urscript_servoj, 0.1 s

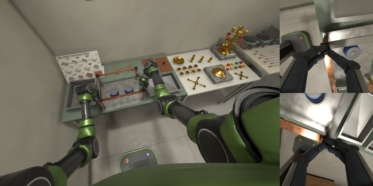R joints 3 33 57 35 -109 64, 628 -188 219, 1 0 -100, 49 -87 1, 4, tips 0 -11 146, 12 10 147, -12 10 146. L joints 1 15 85 11 -62 163, 627 207 220, -1 0 -100, 97 -25 -1, 4, tips 0 11 145, 12 -10 147, -12 -11 147. Torso joints 835. Base. Camera 103 -18 1026, 51 -13 -85, -25 -97 0
servoj([0.0494, 0.5734, 0.9999, 0.6148, -1.9106, 1.1177]) # right
rq_move(246) # right
set_thumb([0.000, -0.011, 0.146]) # right
set_index([0.012, 0.010, 0.147]) # right
set_middle([-0.012, 0.010, 0.146]) # right
servoj([0.0107, 0.2630, 1.4807, 0.1961, -1.0811, 2.8423]) # left
rq_move(247) # left
set_thumb([0.000, 0.011, 0.145]) # left
set_index([0.012, -0.010, 0.147]) # left
set_middle([-0.012, -0.011, 0.147]) # left
set_torso([0.835])
set_base([0.000, 0.000, 0.0000])

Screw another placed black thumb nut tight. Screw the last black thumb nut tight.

servoj([0.0588, 0.5519, 1.0089, 0.6498, -1.8356, 1.2134]) # right
rq_move(247) # right
servoj([0.0262, 0.2666, 1.4461, 0.3008, -1.0754, 2.6755]) # left
rq_move(248) # left
set_thumb([0.000, 0.011, 0.146]) # left
set_base([0.000, 0.000, -0.0001])
